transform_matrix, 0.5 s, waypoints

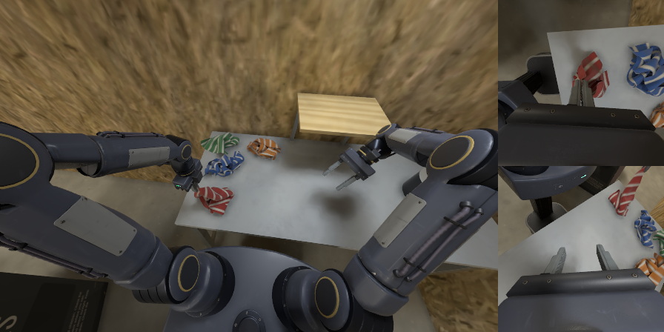R 430 -253 204, -34 60 -72, 61 73 32, 59. L 347 266 161, 0 0 -100, 99 -14 0, 2. Base. Head 8 52. Camera 47 10 728, 61 9 -79, 14 -99 0
right matrix: -0.721 0.606 -0.337 0.430 0.331 0.727 0.602 -0.253 0.609 0.322 -0.724 0.204; gripper: 0.059
left matrix: 0.140 0.990 0.001 0.347 0.990 -0.140 0.004 0.266 0.005 0.000 -1.000 0.161; gripper: 0.002
base: 0.000 0.000 0.000
head: 0.140 0.907

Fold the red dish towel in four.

right matrix: -0.513 0.797 -0.318 0.424 0.312 0.519 0.796 -0.215 0.800 0.309 -0.514 0.202
left matrix: 0.109 0.994 0.001 0.364 0.994 -0.109 0.003 0.228 0.003 0.000 -1.000 0.226; gripper: 0.000
head: 0.138 0.907
